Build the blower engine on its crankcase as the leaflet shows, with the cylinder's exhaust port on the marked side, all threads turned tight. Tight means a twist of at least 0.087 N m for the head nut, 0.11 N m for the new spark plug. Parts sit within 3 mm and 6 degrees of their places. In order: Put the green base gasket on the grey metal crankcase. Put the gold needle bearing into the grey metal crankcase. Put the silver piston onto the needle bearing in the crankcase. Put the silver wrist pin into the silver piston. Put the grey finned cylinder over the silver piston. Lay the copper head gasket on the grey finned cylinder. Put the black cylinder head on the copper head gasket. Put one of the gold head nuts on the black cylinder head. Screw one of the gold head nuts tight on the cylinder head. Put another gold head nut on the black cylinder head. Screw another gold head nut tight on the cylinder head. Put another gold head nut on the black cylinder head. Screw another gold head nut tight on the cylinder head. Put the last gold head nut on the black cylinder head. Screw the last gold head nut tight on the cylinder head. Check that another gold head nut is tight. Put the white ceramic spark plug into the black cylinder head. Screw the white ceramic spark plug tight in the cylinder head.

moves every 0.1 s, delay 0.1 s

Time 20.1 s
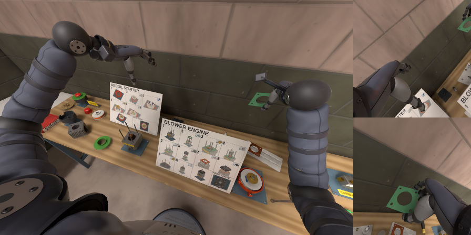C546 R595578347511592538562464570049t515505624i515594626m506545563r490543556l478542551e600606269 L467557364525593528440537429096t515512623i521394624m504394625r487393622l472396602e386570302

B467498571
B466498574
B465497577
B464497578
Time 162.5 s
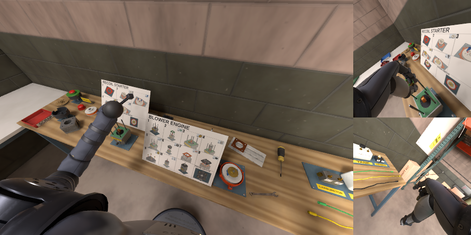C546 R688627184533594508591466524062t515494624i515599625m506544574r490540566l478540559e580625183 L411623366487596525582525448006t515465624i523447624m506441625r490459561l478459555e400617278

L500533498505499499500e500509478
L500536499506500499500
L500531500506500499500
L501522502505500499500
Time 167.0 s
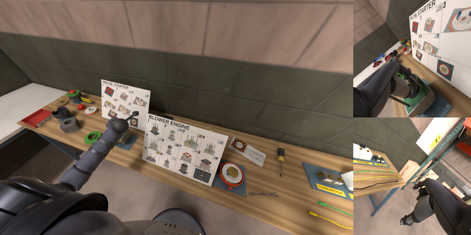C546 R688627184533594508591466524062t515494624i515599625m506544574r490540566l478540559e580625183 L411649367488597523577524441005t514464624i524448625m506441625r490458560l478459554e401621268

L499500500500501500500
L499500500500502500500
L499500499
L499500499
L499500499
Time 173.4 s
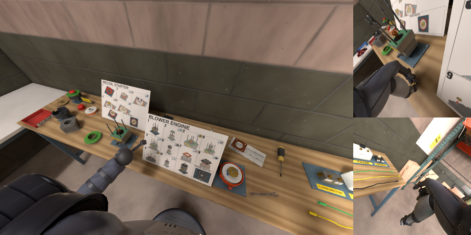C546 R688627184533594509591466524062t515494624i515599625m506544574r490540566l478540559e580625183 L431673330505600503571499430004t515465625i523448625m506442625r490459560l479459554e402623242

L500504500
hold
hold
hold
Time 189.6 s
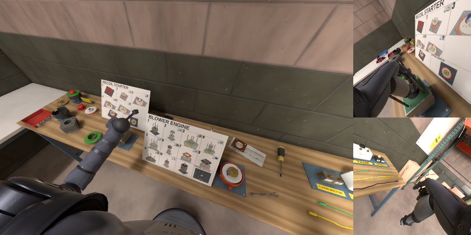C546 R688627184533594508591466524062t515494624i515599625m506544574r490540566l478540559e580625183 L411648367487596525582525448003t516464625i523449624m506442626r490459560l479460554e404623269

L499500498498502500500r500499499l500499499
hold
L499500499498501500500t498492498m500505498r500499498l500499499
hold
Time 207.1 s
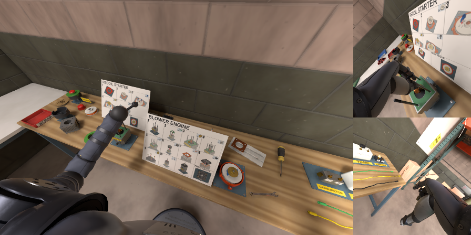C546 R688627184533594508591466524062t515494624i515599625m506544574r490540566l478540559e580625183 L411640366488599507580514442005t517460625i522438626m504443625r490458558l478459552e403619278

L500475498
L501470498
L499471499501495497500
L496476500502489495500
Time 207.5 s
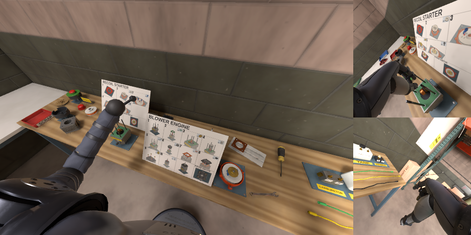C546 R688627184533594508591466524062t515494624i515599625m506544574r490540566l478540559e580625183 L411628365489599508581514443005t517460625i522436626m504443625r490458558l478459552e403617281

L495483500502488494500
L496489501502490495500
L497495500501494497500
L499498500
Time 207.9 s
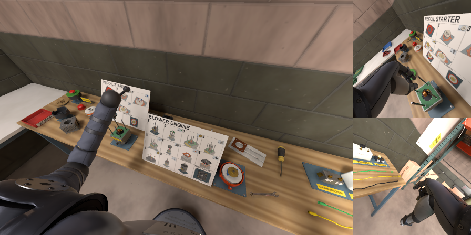C546 R688627184533594508591466524062t515494624i515599625m506544574r490540566l478540559e580625183 L410621365495599510590508457005t517460625i522436626m504443625r490458558l478459552e406617286

L500500500
hold
hold
Lt500503501i500496501m500501499
Lt499516502i499485502m501510490r500500501
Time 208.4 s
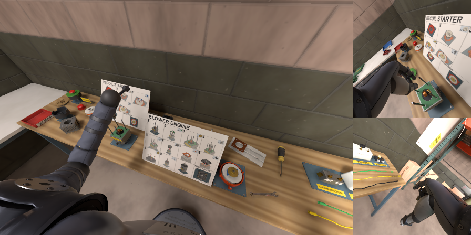C546 R688627184533594508591466524062t515494624i515599625m506544574r490540566l478540559e580625183 L410621365496599510590508458005t517460625i522436626m504443625r490458558l478459552e406617286

Lt499531502i497474501m502517472r500501502l500500501
Lt499538500i496465497m502513462r500502504l501502503
Lt500536497i495473496m501503463r500501503l501502506
Lt499525495i496484496m501499478l500501503
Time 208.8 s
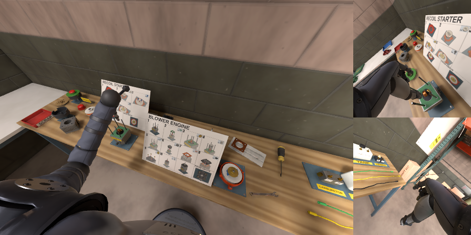C546 R688627184533594508591466524062t515494624i515599625m506544574r490540566l478540559e580625183 L410621365496599510590508458046t516493627i518404627m506459591r490459561l479460554e406617286

Lm500499491r500500502l500500502
Lm500499496l500500502
Lr500500502
Lt500501500r500500502
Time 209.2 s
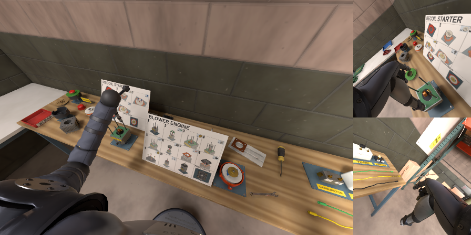C546 R688627184533594508591466524062t515494624i515599625m506544574r490540566l478540559e580625183 L410621365496599510590508458070t515511623i515395624m506457575r490459563l479461558e406617286

Ll500500501
Lr500500502
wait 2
Lt500487502i500508502
L500501500t500483502i500511502
L500502500t500485501i500511501
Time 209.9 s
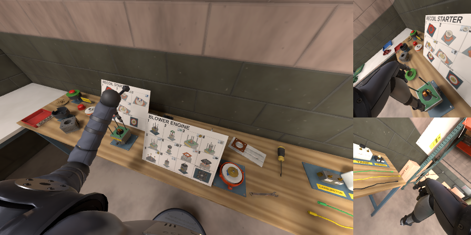C546 R688627184533594508591466524062t515494624i515599625m506544574r490540566l478540559e580625183 L410621365496599510590508458068t515510623i515396624m506456574r490459566l479461559e406617286

L500503500500499500500t500490500i500511500
Lt500490499i500510499
L500502501t500487500i500511500
Lt500488500i500512500
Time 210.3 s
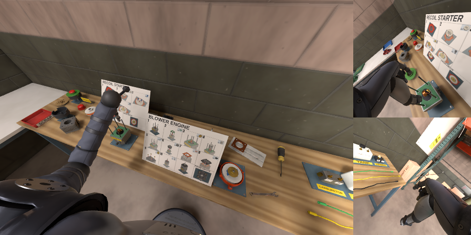C546 R688627184533594508591466524062t515494624i515599625m506544574r490540566l478540559e580625183 L410622365496599510591508458043t515492625i515412625m506456574r490459566l479461559e406617286

L500502500t500489500i500513500
L500502500t500491500i500512500
L500502500t500492500i500512500
L500502500t500491500i500510500
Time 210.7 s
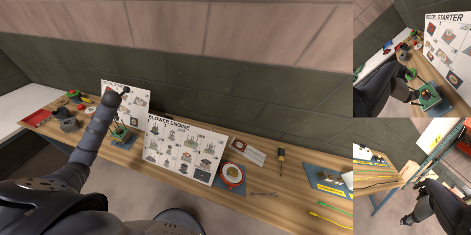C546 R688627184533594508591466524062t515494624i515599625m506544574r490540566l478540559e580625183 L410623366496599510591508458022t515478625i515427625m506456574r490459566l479461559e407617286

Lt500498499i500504499
L500502500t501492498i501508498m500500498r500500498l500500498
Lt500500499i500501500m500501500r500501500l501500500
Lt500496500i500504500m500500499
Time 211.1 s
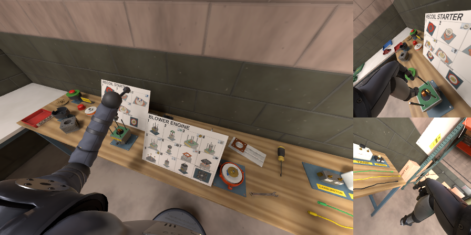C546 R688627184533594508591466524062t515494624i515599625m506544574r490540566l478540559e580625183 L410624366496599510591508458010t515471624i516436625m506456574r490459565l478461559e407617285

Lt500494499i500506499m500500497r499500498l500499498
Lt500500501i499500500m500500501r500500501l500500501
Lt500500501i500501500m500500501r500500501l500500501
Lt499503501i499496501r500500502
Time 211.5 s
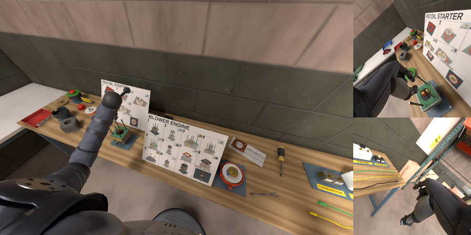C546 R688627184533594508591466524062t515494624i515599625m506544574r490540566l478540559e580625183 L410624366496599510591508458003t515467624i516440624m506457573r490460565l479461559e407617285

Lm500500501
Lt500501500
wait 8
L500510500e498501495
L500520500e498504491
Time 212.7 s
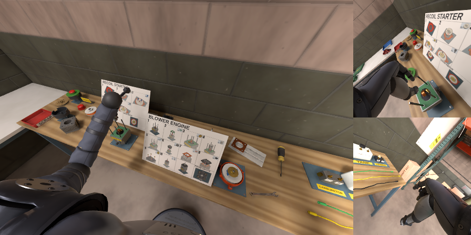C546 R688627184533594508591466524062t515494624i515599625m506544574r490540566l478540559e580625183 L410625366496599510591508458007t515469624i515438625m506457574r490460566l479461560e407617285

L499527501
L500530501
L501529500
L501526500
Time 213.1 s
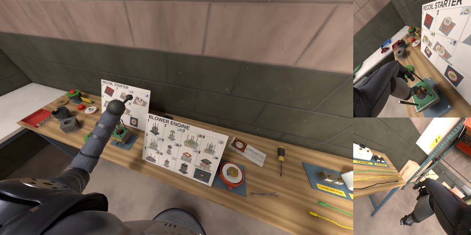C546 R688627184533594509591466524062t515494624i515599625m506544574r490540566l478540559e580625183 L410637366496599510591508458007t515469624i515438625m506457574r490460566l479461560e407620281

L500521500
L500516500
L500514500
L500512500
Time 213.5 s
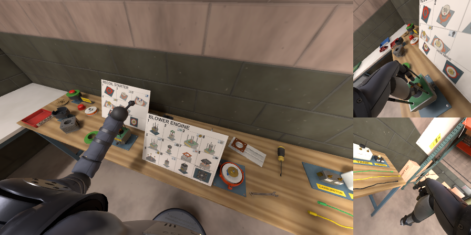C546 R688627184533594509591466524062t515494624i515599625m506544574r490540566l478540559e580625183 L410645366495599510591508458007t515469624i515438625m506457574r490460566l479461560e409622278

L499508500i500499500
L499504501
hold
L499501501500500499500
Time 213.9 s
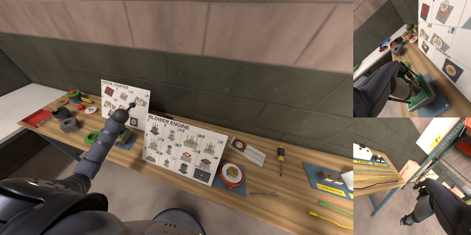C546 R688627184533594509591466524062t515494624i515599625m506544574r490540566l478540559e580625183 L410647366495599510591509458007t515469624i515438625m506457574r490460566l479461560e409623277

hold
hold
L499502501500501500500i500499501
L499503501
L499503500501502500500
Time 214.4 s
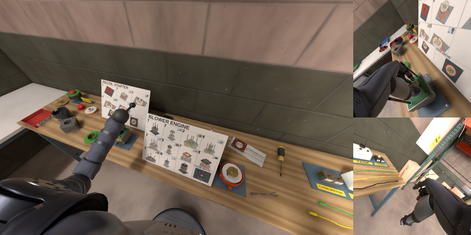C546 R688627184533594509591466524062t515494624i515599625m506544574r490540566l478540559e580625183 L410648366495599511590509458007t515469624i515437625m506457574r490460566l479461560e409623277

L500504500501503501500
L499504500
L499504500
L499505501i500500499
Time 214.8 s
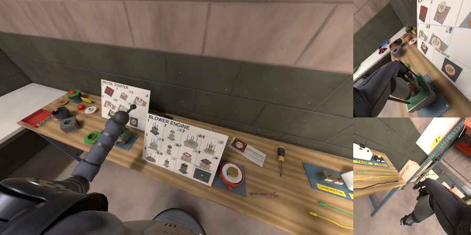C546 R688627184533594509591466524062t515494624i515599625m506544574r490540566l478540559e580625183 L410649366493599512589511456008t515469624i515437626m506457574r490460566l479461560e408623275

L499507501
L499507501i500500499
L498507501
hold
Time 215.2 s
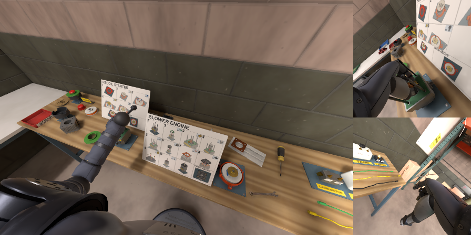C546 R687627184533594509591466524062t515494624i515599625m506544574r490540566l478540559e580625183 L410650366493599512589512456007t515469624i515438625m506457574r490460566l479461560e408624275

L499501500500500500500t500499500
Lt500495499i500503500m500500499r500500499l500500499
L499501501t500491497i501507498m500500497r500500497l500500497
Lt501490497i502509497l501500497
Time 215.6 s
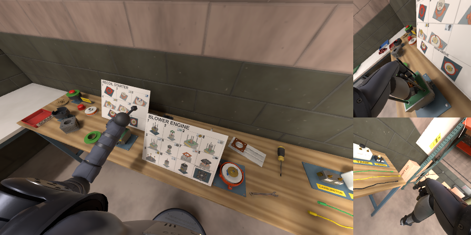C546 R688627184533594508591466524062t515494624i515599625m506544574r490540566l478540559e580625183 L410651366492599512589512456005t515468624i515438625m506457574r490460566l479461560e409624274

Lm500500497r500500497
Li501506498m500500497r500500497l501499497
Lt500495499i500504500l500500498
L499499501t500498500i500501500m500500501r500500501l500501500
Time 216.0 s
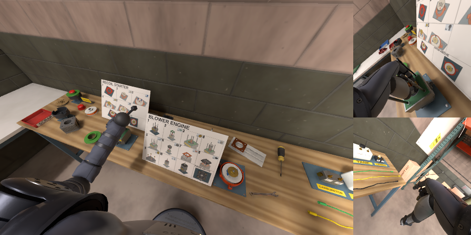C546 R688627184533594509591466524062t515494624i515599625m506544574r490540566l478540559e580625183 L410651366492599512589512456001t516465623i516442624m506456571r490460562l479461556e409624274

L499498501500501499500t500501500i500499500l500500502
L499498501t500501500l500500502
L498497501
Li500499500
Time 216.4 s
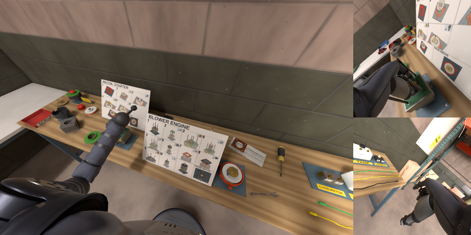C546 R688627184533594509591466524062t515494624i515599625m506544574r490540566l478540559e580625183 L410650366493599512589512455002t516466624i516441624m506456571r490460563l479461557e409624274

hold
L498498501500500499500
Lt500500499
hold
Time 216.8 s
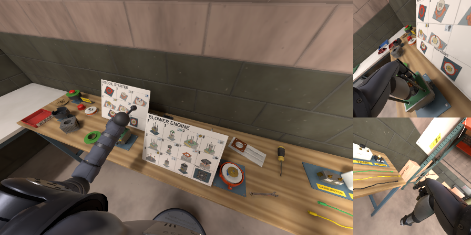C546 R688627184533594508591466524062t515494624i515599625m506544574r490540566l478540559e580625183 L410650366493599512589511455002t516466624i516441624m506456571r490460563l479461557e408624274

Li501498500
hold
hold
L498498502i500497500
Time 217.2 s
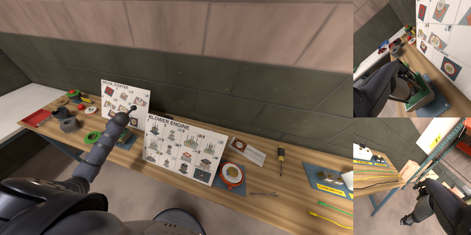C546 R688627184533594508591466524062t515494624i515599625m506544574r490540566l478540559e580625183 L410650366493599512589511455003t516467623i517441624m506456571r490460563l479461557e408624274

L498497502
L499493501501501501500t500500501
L500486500501500502500
L500478500501500502500
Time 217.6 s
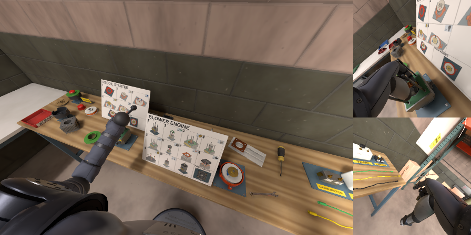C546 R688627184533594508591466524062t515494624i515599625m506544574r490540566l478540559e580625183 L410650366493599513588512455003t516467623i516440623m506456572r490460563l479461557e408624274

L500471499i500498501
L500464499
L500461499499499500500t499502500i499499501m500500501r500500501l500500501e495490516
L499471500498492499500t499503500i499499501m500500502r500500502l500500502
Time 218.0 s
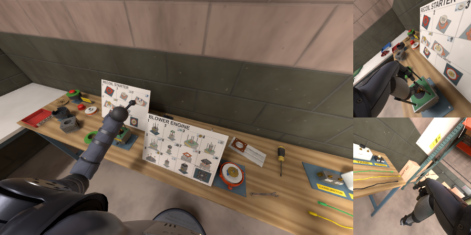C546 R688627184533594508591466524062t515494624i515599625m506544574r490540566l478540559e580625183 L410637365491599514588514455004t516467624i517438624m506456572r490460563l479461557e407622277

L499486501497483497500t499504501i499498501
L498494503497478495500m500500502r500500502e552514525
L498498503496476495500e583520525
L501501501495475495500t500501500e585508528
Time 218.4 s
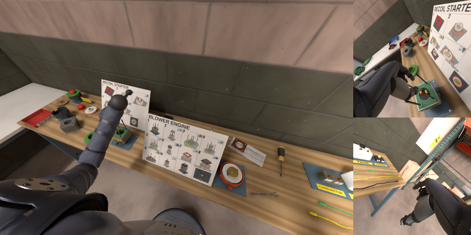C546 R688627184533594509591466524062t515494624i515599625m506544574r490540566l478540559e581625183 L410629366493599509596509475009t515471624i516436625m507456573r490460565l478461559e418622287

L501500500495474496500e570493529
L499500500495475496500i499499500e553485529
L497501501496478496500e540481526
L498510501497485498500
